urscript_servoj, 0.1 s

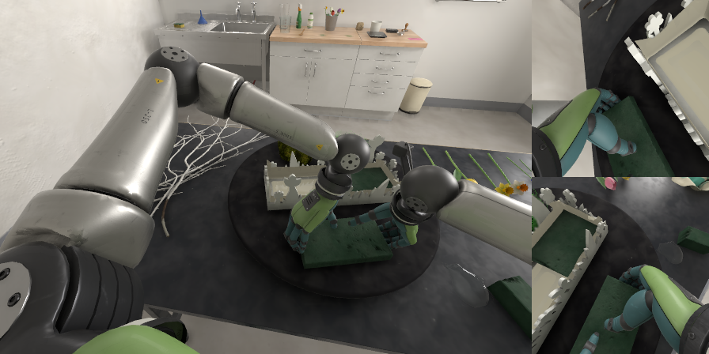R joints 87 17 -94 99 70 -80 138, 516 60 90, -10 54 -84, 63 -62 -48, 82, tips 15 0 125, 21 96 125, 4 98 125, -13 98 121, -28 94 107. L joints 105 38 -116 109 -69 83 23, 431 155 78, 17 -31 -94, 75 -58 32, 82, tips 15 0 125, 21 -97 125, 4 -98 125, -13 -98 121, -27 -93 108. Camera 114 52 556, 56 45 -69, 63 -78 0
servoj([1.5266, 0.3046, -1.6385, 1.7205, 1.2275, -1.3997, 2.4064]) # right
rq_move(38) # right
set_thumb([0.015, 0.000, 0.125]) # right
set_index([0.021, 0.096, 0.125]) # right
set_middle([0.004, 0.098, 0.125]) # right
set_ring([-0.013, 0.098, 0.121]) # right
set_little([-0.028, 0.094, 0.107]) # right
servoj([1.8301, 0.6581, -2.0273, 1.9056, -1.2050, 1.4542, 0.3962]) # left
rq_move(37) # left
set_thumb([0.015, 0.000, 0.125]) # left
set_index([0.021, -0.097, 0.125]) # left
set_middle([0.004, -0.098, 0.125]) # left
set_ring([-0.013, -0.098, 0.121]) # left
set_little([-0.027, -0.093, 0.108]) # left

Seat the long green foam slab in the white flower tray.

servoj([1.5447, 0.3011, -1.6074, 1.7284, 1.2679, -1.4198, 2.4074]) # right
rq_move(80) # right
set_thumb([0.015, 0.000, 0.124]) # right
set_index([0.021, 0.089, 0.126]) # right
set_middle([0.004, 0.087, 0.126]) # right
set_ring([-0.013, 0.087, 0.122]) # right
set_little([-0.028, 0.095, 0.107]) # right
servoj([1.8564, 0.6661, -2.0021, 1.9089, -1.1863, 1.4648, 0.4038]) # left
rq_move(78) # left
set_index([0.021, -0.087, 0.126]) # left
set_middle([0.003, -0.087, 0.126]) # left
set_ring([-0.012, -0.088, 0.122]) # left
set_little([-0.028, -0.095, 0.107]) # left
